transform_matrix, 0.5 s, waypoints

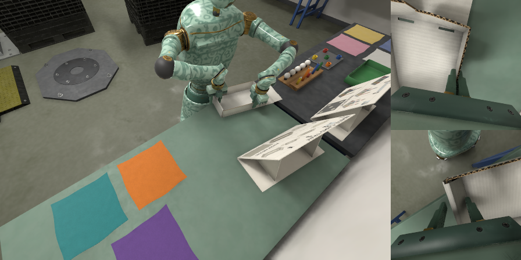R 390 -125 36, -1 0 -100, 16 99 0, 44. L 520 63 37, -5 0 -100, 99 -14 -5, 2. Base. Camera 1005 -571 818, -51 26 -82, 45 89 0
right matrix: -0.987 0.159 -0.009 0.390 0.159 0.987 0.002 -0.125 0.009 0.001 -1.000 0.036; gripper: 0.044
left matrix: 0.143 0.988 -0.054 0.520 0.990 -0.143 -0.001 0.063 -0.008 -0.054 -0.999 0.037; gripper: 0.002
base: 0.000 0.000 0.000

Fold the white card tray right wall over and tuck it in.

right matrix: -0.992 0.128 -0.013 0.397 0.128 0.989 -0.078 -0.121 0.002 -0.079 -0.997 0.032
left matrix: 0.146 0.988 -0.051 0.521 0.989 -0.145 0.012 0.067 0.004 -0.052 -0.999 0.026; gripper: 0.000
